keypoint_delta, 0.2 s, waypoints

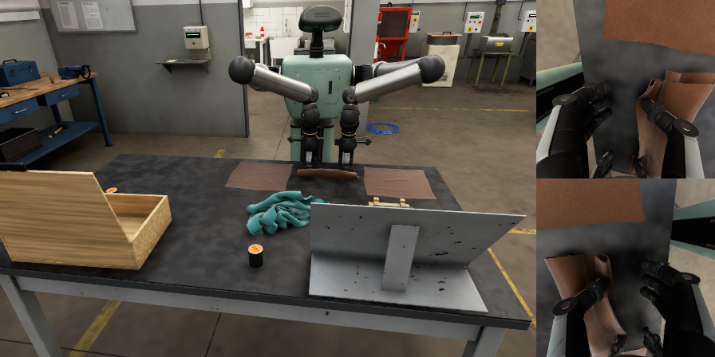R 166 644 1363, 3 99 12, 19 -12 98, 45, tips 0 -32 145, 23 30 147, 0 31 146, -23 29 147. L 320 644 1341, 3 99 12, -18 13 -98, 43, tips 0 31 144, 23 -28 147, 0 -29 147, -23 -27 147. Base. Camera 666, -1 46 89, 100 3 0

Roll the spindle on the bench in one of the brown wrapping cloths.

R500501505502503502505495515t500493500i500501500m500500500r500502500 L501501505500503501503496516t500509500i500499500m500500500r500497500 B500500500
